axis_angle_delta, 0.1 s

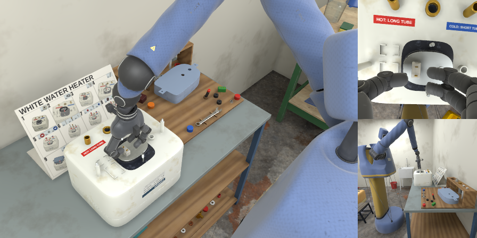R 606 116 253, 12 -4 -99, 8 -100 5, 31, tips 0 -28 159, 15 25 160, -15 26 160. Base. Camera -12 527 1113, 50 -52 -70, -67 -74 7

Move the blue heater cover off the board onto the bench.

position: -0.9 -0.1 0.4; rotation: -0.59 0.80 0.13 0.2; gripper: 3.1; thumb: 0.0 0.0 0.0; index: 0.0 0.1 0.0; middle: 0.0 0.1 0.0
base: 0.0 0.0 0.0
